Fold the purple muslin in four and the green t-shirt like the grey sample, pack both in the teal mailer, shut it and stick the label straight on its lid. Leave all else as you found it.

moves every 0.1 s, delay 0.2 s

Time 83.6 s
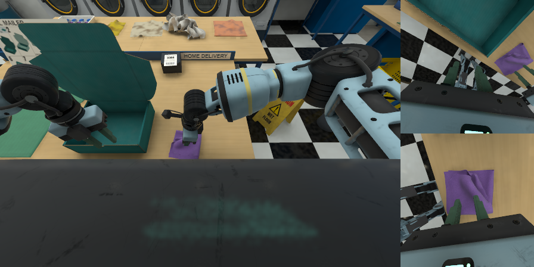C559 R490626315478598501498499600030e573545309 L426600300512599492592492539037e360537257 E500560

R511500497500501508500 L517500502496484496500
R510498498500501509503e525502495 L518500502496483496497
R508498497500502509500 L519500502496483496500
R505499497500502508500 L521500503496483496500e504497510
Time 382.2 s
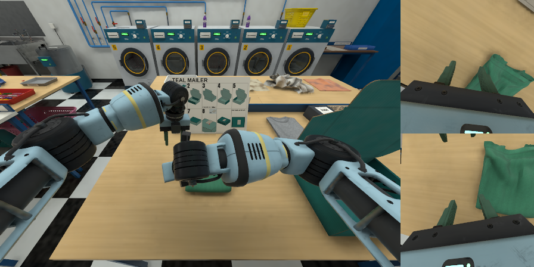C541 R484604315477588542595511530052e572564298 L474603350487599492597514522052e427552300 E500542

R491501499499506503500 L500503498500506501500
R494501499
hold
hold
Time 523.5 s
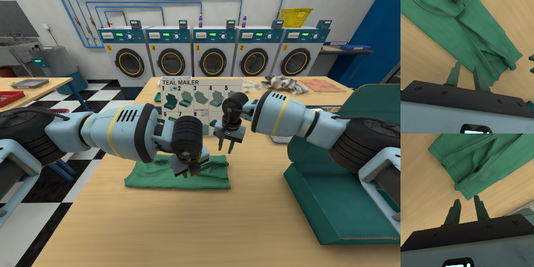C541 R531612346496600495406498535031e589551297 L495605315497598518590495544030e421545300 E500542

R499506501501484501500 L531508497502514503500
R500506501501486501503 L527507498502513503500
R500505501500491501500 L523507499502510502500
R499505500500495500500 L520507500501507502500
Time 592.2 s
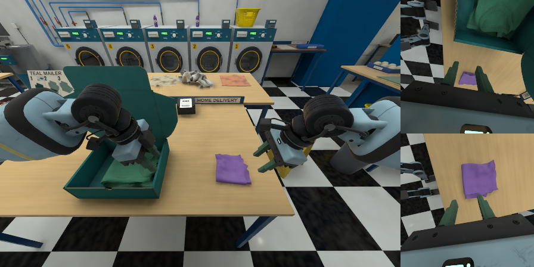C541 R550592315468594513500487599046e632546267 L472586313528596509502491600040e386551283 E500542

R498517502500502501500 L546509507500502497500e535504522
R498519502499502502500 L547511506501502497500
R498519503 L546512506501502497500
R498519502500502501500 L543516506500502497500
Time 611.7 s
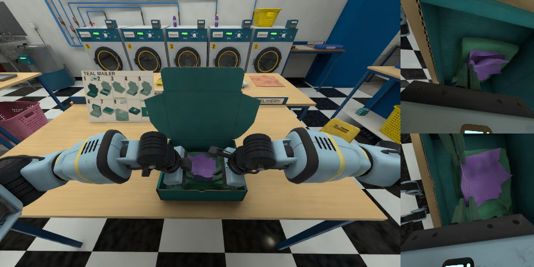C541 R517612315461589522501477597010e612558284 L493610317538590521501477597002e399568288 E500542

R499487507502500500500 L499487507502500500500
R500484508502501500500 L499484509502500500500
R500482509502501500500 L500482510502500500500
R500479512 L501479511
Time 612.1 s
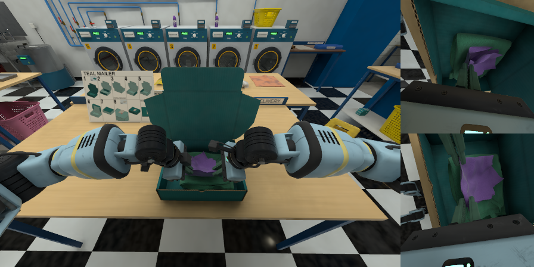C541 R517607318461589524501475597010e612556285 L493606319538590523501475597002e399566288 E500542

R500477513501500499500 L501477513501500500500
R500475515 L500475516
R501474517e496484504 L500474517
R501472516e497483503 L501472515
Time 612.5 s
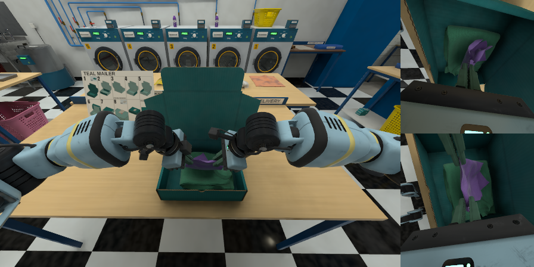C541 R517598323462589526502473596010e611552286 L493597324538589525501472596002e400562290 E500542

R501471512e496485503 L502471512
R502470507e499485501 L502469508
R503469503 L503469503499500500500
R505469501499500500500 L505469500e508479505
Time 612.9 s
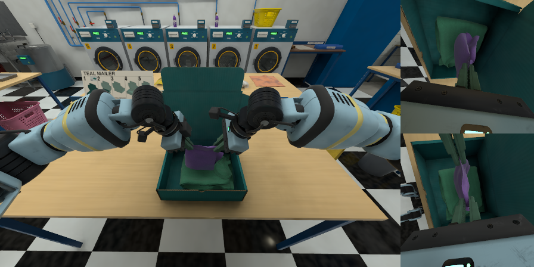C541 R517586329462589526502473596010e609545288 L494585330538589525501472596002e403555293 E500542

R507470500 L507470500499500500500
R508473500499500500500 L507473500
R507475500498500500500 L507475500499499500500
R506477500 L507477500499499500500
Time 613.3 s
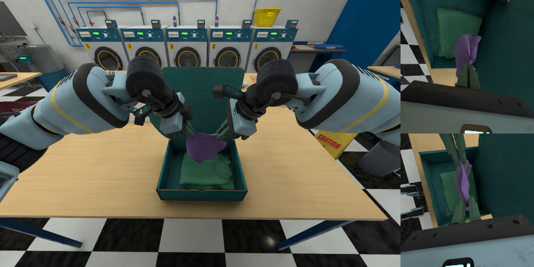C541 R519573330462589525501473596010e610539287 L496571331538589524502473596002e406547295 E500542

R506480500 L506480500499500500500
R506482500 L506482500
R505484500 L505485500499500500500
R503491500499500500500 L503491500
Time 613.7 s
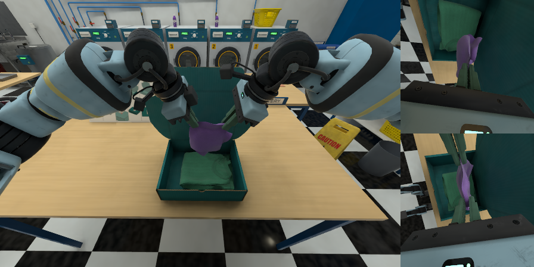C541 R522563330462589523501475597010e610534286 L499561331538590523501475597002e410541297 E500542

L501497500
hold
hold
hold
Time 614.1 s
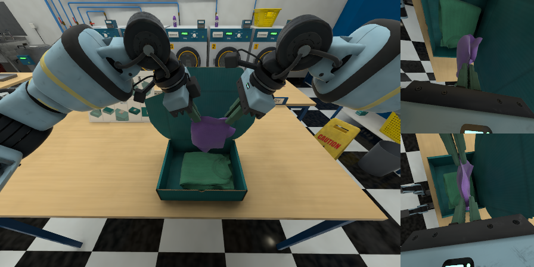C541 R524558330461589523501476597010e610533286 L500557331538590522501476597002e413539297 E500542

hold
hold
hold
hold
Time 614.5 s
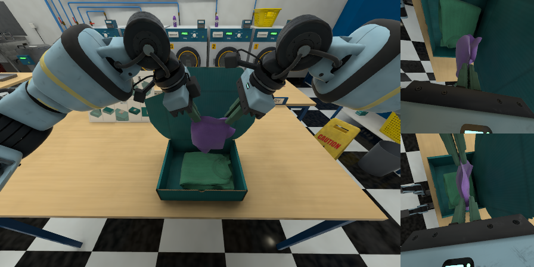C541 R524558330461589523501476597010e610533286 L500557331538590522501476597002e413539297 E500542

hold
B500498500
B500495500
B500491500
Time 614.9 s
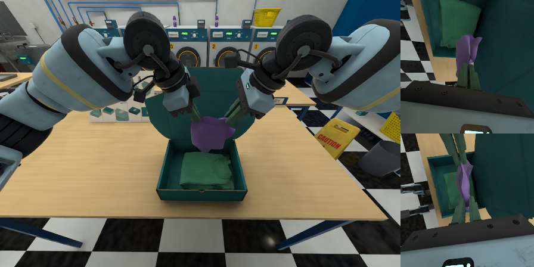C541 R524558330461589523501476597010e611533286 L500557331538590522501476597002e413539297 E500542

B500487500
B500484500
B500480500
B501477499
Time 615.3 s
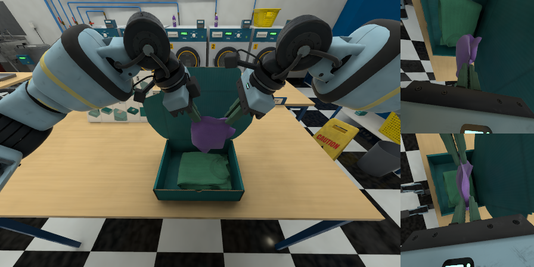C541 R524558330462589523501476597010e612533286 L500557331538590522501476597002e414539297 E500542

B501474499
B500472500
B500470500
B501467500
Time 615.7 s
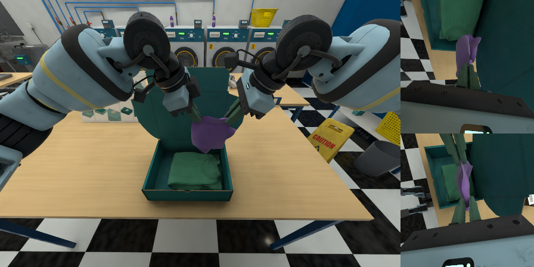C541 R524558330462589523501476597010e611533286 L500557331538590522501476597002e413539297 E500542

B501465499
B500464499
B500463499
B501461500
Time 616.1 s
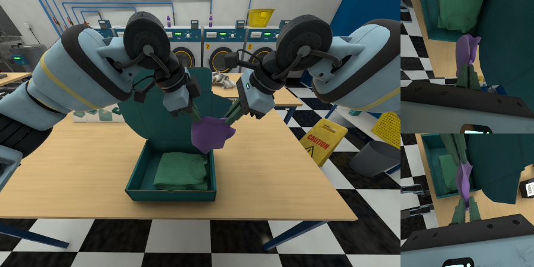C541 R524558330462589523501476597010e611533286 L500557331538590522501476597002e413539297 E500542

B501461500
B501461500
B500461499
B500462499
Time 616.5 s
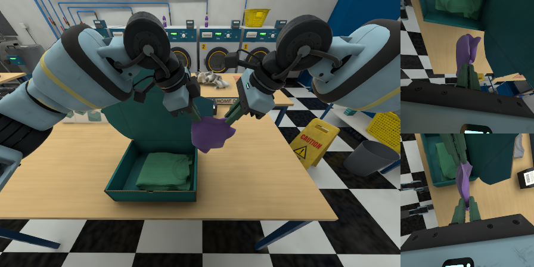C541 R524558330461589523501476597010e610533286 L500557331538590522501476597002e412539297 E500542

B501464500
B501465500
B500467500
B500469499
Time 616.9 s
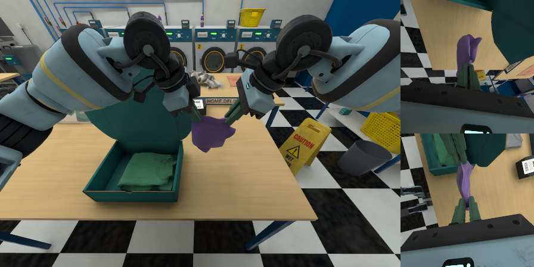C541 R524558330461589523501476597010e610533286 L500557331538590522501476597002e412539297 E500542

B501471499
B501473500
B500476500
B500479500
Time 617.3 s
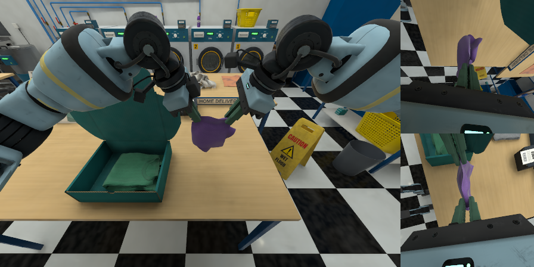C541 R524558330461589523501476597010e610533286 L500557331538590522501476597002e412539298 E500542

B500483500
B500487500
R499500501 B500490500
B500493500
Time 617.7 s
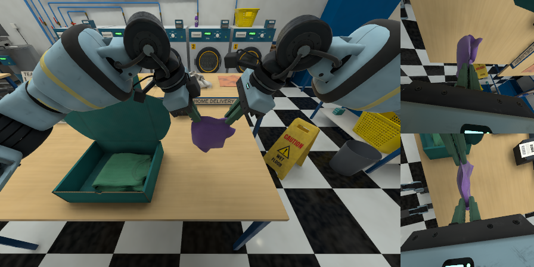C541 R524558330461589523501476597010e610533286 L500557331538590522501476597002e412539297 E500542

hold
hold
hold
hold
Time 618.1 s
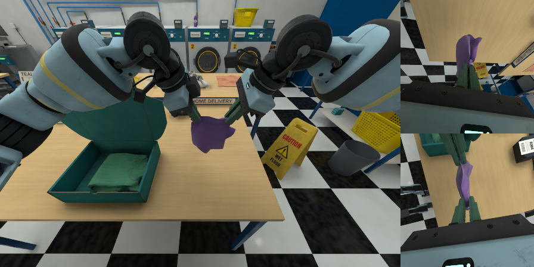C541 R524558330461589523501476597010e610533286 L500557331538590522501476597002e412539297 E500542

hold
hold
hold
hold
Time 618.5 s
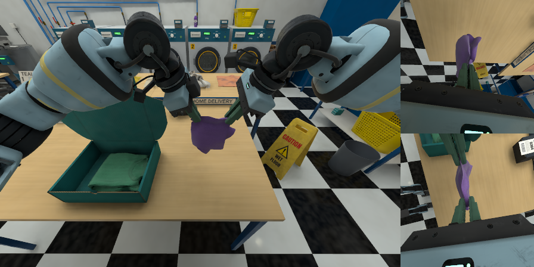C541 R524558330461589523501476597010e610533286 L500557331538590522501476597002e412539297 E500542

hold
hold
hold
R502501505501500500500 L502501505501500500500
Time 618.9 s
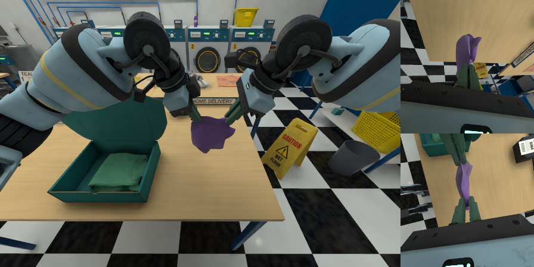C541 R524558330461589523501476597010e610533286 L500557331538590522501476597002e413539297 E500542

R505502511 L505502511
R506503514501500500500 L506503514501500500500
R506503514502500500500 L506503514502500500500
R506503514502500500500 L506503513502500500500
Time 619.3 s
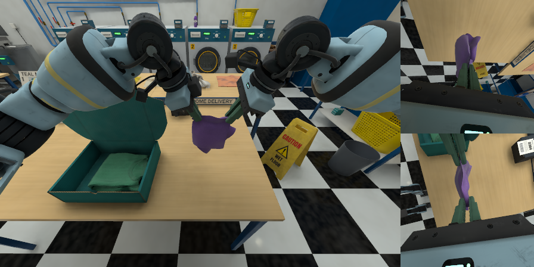C541 R525559332462589523501475597010e611533286 L501557333538590523501475597002e414539298 E500542

R506504514502500500500 L506504513502500500500
R506505515503500500500 L506505515502500500500
R506505516 L506506515502500500500
R506505516502500500500 L506506515503499500500
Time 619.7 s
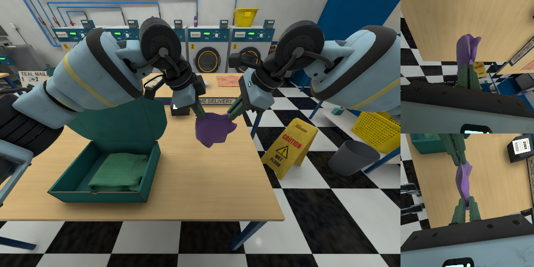C541 R528560339461589526501472596010e611535286 L504559340538589525501472596002e418539299 E500542

R506506516503500500500 L505506516503499500500
R505508516503500500500 L505507516503500500500
R505509516503500500500 L505508517503500500500
R504510517504500500500 L504510517503500500500
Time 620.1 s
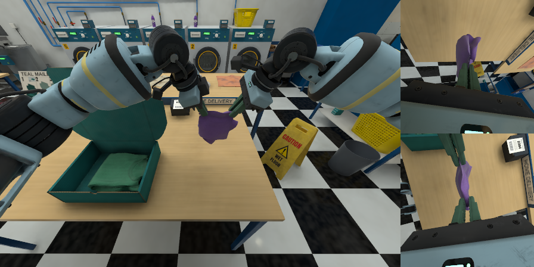C541 R530562345461588529501469595010e611536286 L506562346537588528501469595002e421540300 E500542

R503510518504500501500 L504511517503500500500
R503513519503500500500 L503513518504500500500
R503516519503500500500 L503516519504500500500
R502518516504500500500 L502518516504500500500
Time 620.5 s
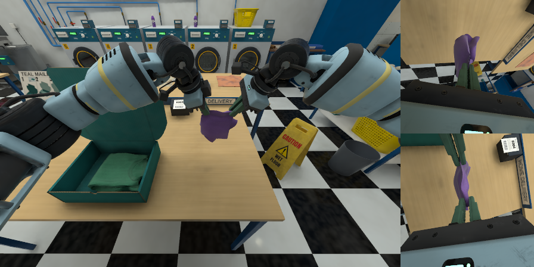C541 R532567352461586533501465594010e610539287 L508566353537587532501465594002e424542300 E500542

R502518511504500500500 L502518511504500499500
R501517501503501500500 L501518501
R500518491502501500500 L499517491502500500500
R500517483e512505492 L500517483
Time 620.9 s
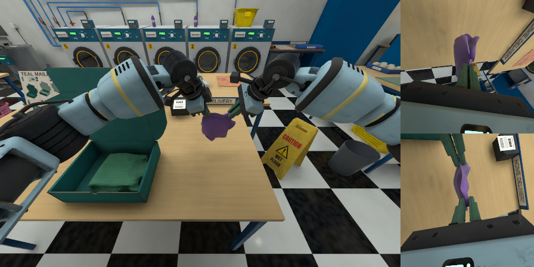C541 R533575359461584537500460592010e610544287 L509574360538585537501460591002e425547300 E500542

R500518478501500501500 L500518478501500500500
R500518476 L500518476
R500518478500499500500 L500518478
R500510487 L500510487
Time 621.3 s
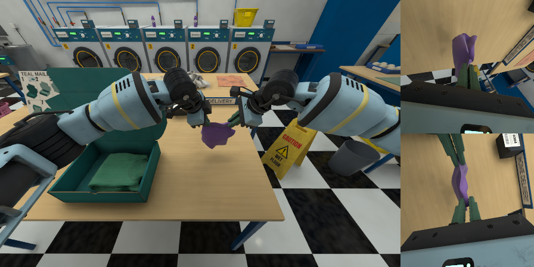C541 R533583351461583540501458591010e615548283 L509582352538584539501458591002e420552299 E500542

R500504495
hold
L500500500
hold
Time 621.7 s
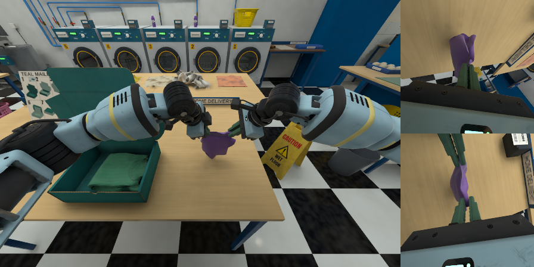C541 R533587346461583539501458591010e617549282 L509586348538584539501458591002e418554299 E500542

L500500500
hold
hold
R500508490 L500508490
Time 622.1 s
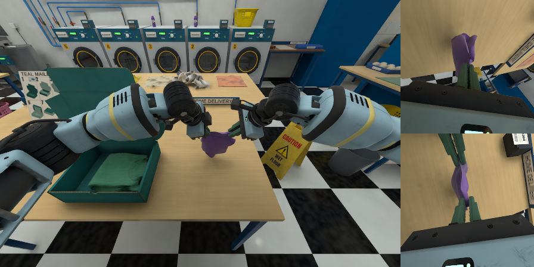C541 R533587346461583539501458591010e617549282 L509586347538584539501458591002e418554299 E500542

R500516480 L500516480
R501520476 L500520475
R500519476 L500519476
R500520477 L500519478
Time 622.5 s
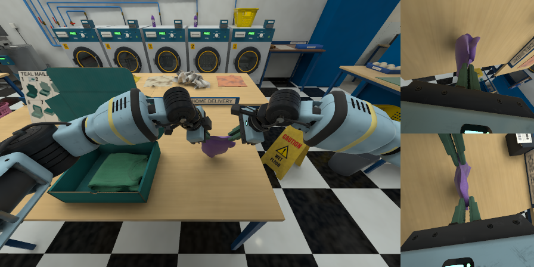C541 R533590342461583539501458591010e619550280 L509589343538584539501458591002e417556298 E500542

R500519479 L500519478
R500519479e507506492 L500519478
R500518479e506505493 L500519479
R500518481 L500518481
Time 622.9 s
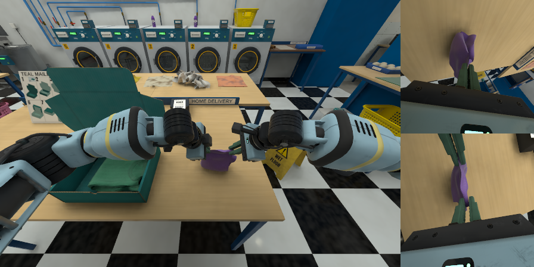C541 R533600331461583539501458591010e623555276 L509598332538584539501458591002e414562296 E500542

R500519482499500500500 L500518481
R500517482499500500500 L500516482499500500500
R501517482498500500500 L500518483498500500500
R501517483498500500500 L500517484498500500500
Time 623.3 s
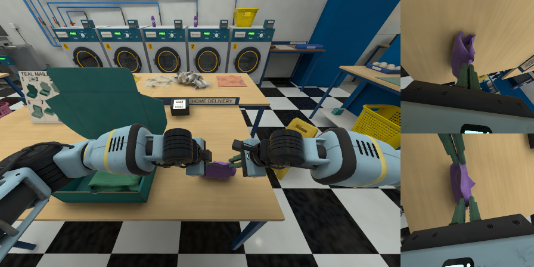C541 R533606324461583539501458591010e625558273 L509605325538584539501458591002e413566295 E500542

R500516485498500500500 L500516484498500500500
R500514486498500500500 L500514485498500500500
R500513487498500500500 L500513487
R500512489498500500500 L500511489498500500500e500503499
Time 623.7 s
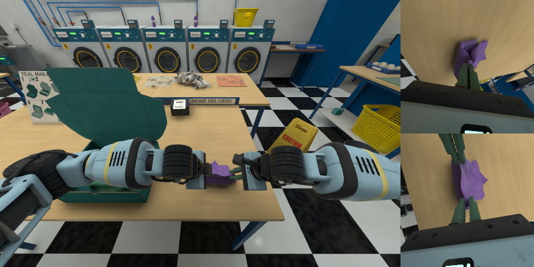C541 R533614316461584537501460592010e626562271 L509613317538585536501460592002e412571293 E500542

R500510490498500500500 L500510490
R500508491498500500500 L500508491498500500500
R500507492497500500500 L500507492497500500500
R500506493497500500500 L500507493496500500500
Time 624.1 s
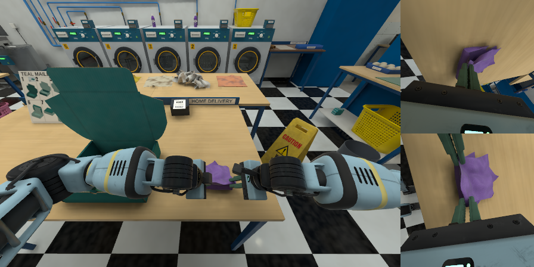C541 R533619311461585534501463593010e627564269 L509618312538586534501463593002e412573292 E500542

R500506494497500500500 L500506494497500500500
R500506494497500500500e500498501 L500505494498500500500
R500505494497500500500 L500505494497500500500
R500504495498500500500 L500505495497500500500
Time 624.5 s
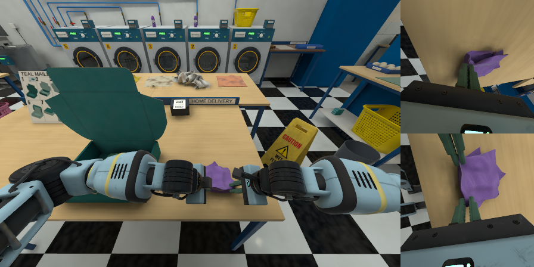C541 R533622308461587530501468595010e627565269 L509621309538588530501467594002e412575291 E500542

R500503496498500500500 L500504496498500500500
R500502498 L500502497
L500501499499500500500
hold
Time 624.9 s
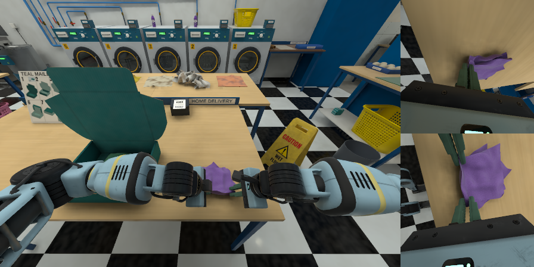C541 R533623306461588528501470596010e627565269 L509622307538588527501470595002e412576291 E500542

L500500500
hold
R500500500500500500512 L500500500500500500516
hold
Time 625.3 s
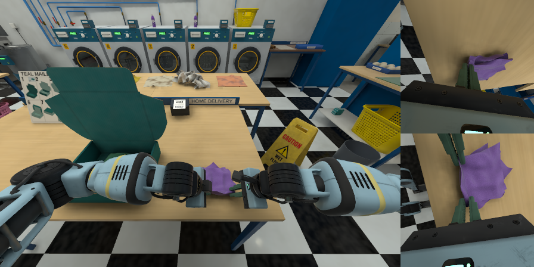C541 R533624306461588527501471596010e627565269 L509622307538589527501471596002e412576291 E500542

hold
hold
R500500499 L500500499
R500500494 L500500494
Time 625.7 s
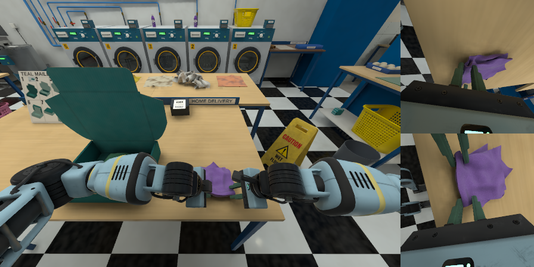C541 R533624306461588527501471596022e627565269 L509622307538589527501471596018e412576291 E500542

R500501489 L500501489
R500501485 L500501486
R501500485 L499500485
R501496487 L499496487
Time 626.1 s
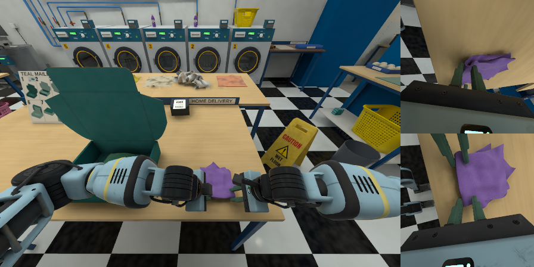C541 R533624302461588527501471596022e627565268 L509623303538589527501471596018e412577290 E500542

R502490488 L498490489
R504481492 L496481492
R506475495 L494475495
R504483498 L496482498
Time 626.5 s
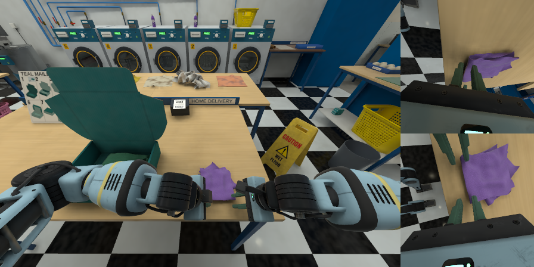C541 R533621297461588527501471596022e629565266 L508620298538589526501471596018e411577290 E500542

hold
R500500500
hold
hold
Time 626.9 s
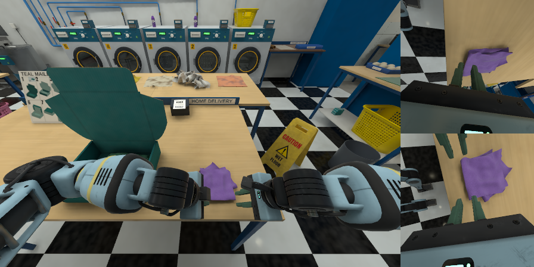C541 R535615296461588527501471596022e631562265 L507614297538589526501471596018e410574291 E500542

hold
R500499503500498499500 L497499500501502501500
R501498506500496498500 L494498501503505503503
R502497508500495497500 L492497501503506504500
R502496510500495497503 L491497500503507505503
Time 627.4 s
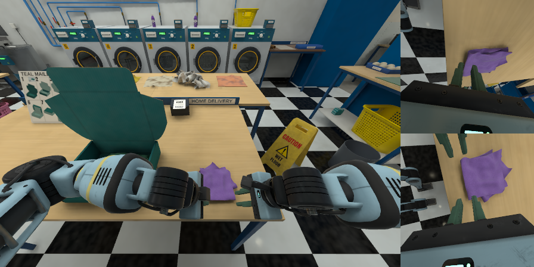C541 R535614297461588526499471596022e631562265 L506613297537589527503470595018e410573291 E500542

R502495512500493497500 L489496501504509505500
R503495513500492496500e497489507 L487496501505510506503
R503494515501491495500 L485495501506511507500
R504493517501489495500 L484494501506513508504
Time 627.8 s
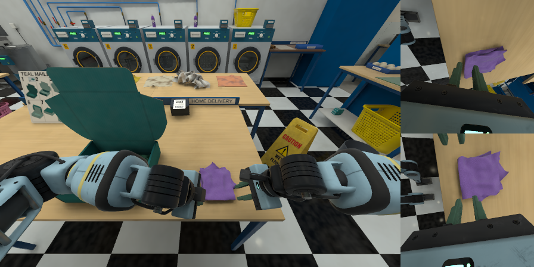C541 R536613302464590522487471595025e629558268 L501612298533590528519464591027e407569292 E500542

R504493518500489494500 L483494501506514509500
R504493519500489494503 L482494502506514509503e490481500
R504493519500489494500 L482494502507513509500
R505493518500489495500 L483494501506513508503
